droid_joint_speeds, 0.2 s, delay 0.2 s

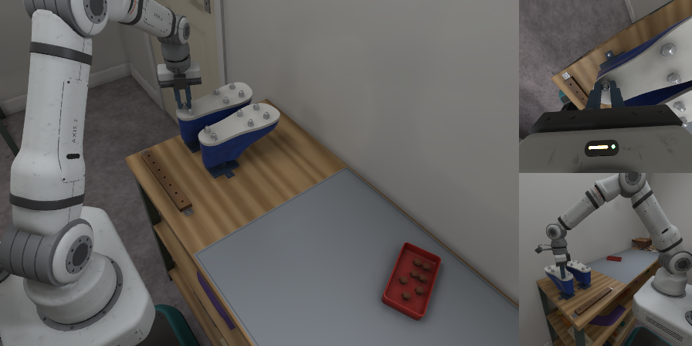R joints -40 32 95 0 53 154, 488 363 155, 0 0 -100, 92 -40 0, 16. Torso joints 441. Base. Camera 148 -484 810, 40 55 -73, 82 -57 2

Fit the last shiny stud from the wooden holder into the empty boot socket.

[0.00, -0.01, 0.01, 0.00, 0.00, -0.14, 0.72, 0.000, 0.000, 0.000, 0.00]
